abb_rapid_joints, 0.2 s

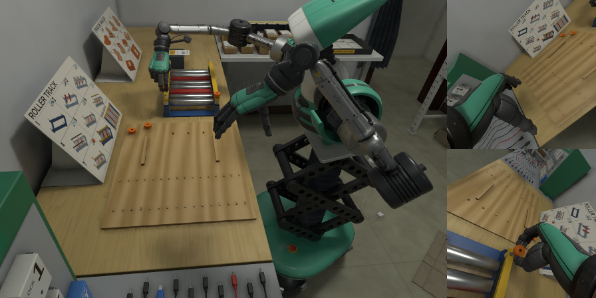R joints 117 42 -98 59 132 -79 -67, 638 -219 136, 0 1 -100, 14 99 1, 22, tips 15 28 124, 24 63 125, 6 65 125, -10 43 56, -22 41 51. L joints 132 88 -71 118 99 -96 23, 419 344 302, 0 0 -100, -99 17 0, 96, tips 15 12 123, 21 -106 124, 4 -106 125, -13 -107 122, -28 -104 102. Torso joints 147. Base. Camera 550 924 710, -11 -78 -62, -99 11 4
T_ROB_R: MoveAbsJ [116.8,41.6,-97.7,58.9,131.6,-79.0,-66.8], vmax, fine, tool0;
T_ROB_R: g_MoveTo 21.8;
T_ROB_R: Set_thumb [14.8,27.5,124.2];
T_ROB_R: Set_index [23.8,63.5,125.0];
T_ROB_R: Set_middle [6.1,65.1,125.1];
T_ROB_R: Set_ring [-10.0,43.2,55.8];
T_ROB_R: Set_little [-21.7,41.4,50.7];
T_ROB_L: MoveAbsJ [131.7,87.8,-70.5,117.6,99.1,-96.1,22.9], vmax, fine, tool0;
T_ROB_L: g_MoveTo 96.0;
T_ROB_L: Set_thumb [15.1,12.0,123.1];
T_ROB_L: Set_index [21.1,-105.7,124.2];
T_ROB_L: Set_middle [4.0,-106.2,125.3];
T_ROB_L: Set_ring [-12.5,-106.9,121.5];
T_ROB_L: Set_little [-28.1,-104.4,102.2];
Set_torso [147.0];
Set_base [0.0,0.0,0.0];

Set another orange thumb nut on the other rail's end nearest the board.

T_ROB_R: MoveAbsJ [116.2,41.7,-97.6,59.0,131.4,-78.6,-67.1], vmax, fine, tool0;
T_ROB_R: g_MoveTo 6.8;
T_ROB_R: Set_thumb [16.1,40.3,120.8];
T_ROB_R: Set_index [22.7,57.8,123.4];
T_ROB_R: Set_middle [5.8,57.6,122.2];
T_ROB_R: Set_ring [-10.1,43.4,55.6];
T_ROB_R: Set_little [-21.1,40.9,51.6];
Set_base [0.1,0.0,0.0];
